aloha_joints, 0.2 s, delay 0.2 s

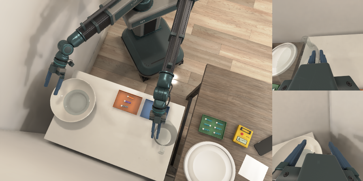R joints 73 67 60 31 -33 -16, 331 -845 149, 52 -71 -47, -86 -42 -30, 80. L joints -42 201 177 -13 -37 9, 794 -452 121, 68 -43 -59, -59 -80 -9, 14. Torso joints 593. Camera 785 -556 1203, -23 11 -97, 43 90 0
[-0.728, 0.201, 0.177, -0.221, -0.647, 0.161, 0.17, 1.268, 0.067, 0.060, 0.537, -0.581, -0.275, 1.00, 0.593]

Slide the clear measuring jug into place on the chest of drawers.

[-0.727, 0.202, 0.178, -0.202, -0.683, 0.147, 0.67, 1.268, 0.067, 0.060, 0.538, -0.581, -0.275, 1.00, 0.593]
